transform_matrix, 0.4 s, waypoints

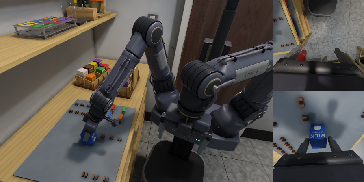R 436 -428 75, 11 -36 -93, 96 30 0, 63. L 445 -33 267, 0 0 -100, 0 100 0, 110. Base. Camera 777 -37 655, -75 -34 -57, -44 89 5
right matrix: -0.273 0.955 0.112 0.436 0.886 0.296 -0.357 -0.428 -0.375 0.002 -0.927 0.075; gripper: 0.063
left matrix: -1.000 0.000 -0.002 0.445 0.000 1.000 0.001 -0.033 0.002 0.001 -1.000 0.267; gripper: 0.110
base: 0.000 0.000 0.000

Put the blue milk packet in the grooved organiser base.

right matrix: -0.273 0.955 0.112 0.436 0.885 0.296 -0.361 -0.429 -0.378 0.001 -0.926 0.074; gripper: 0.058
left matrix: -1.000 0.000 -0.001 0.445 0.000 1.000 0.002 -0.033 0.001 0.002 -1.000 0.267
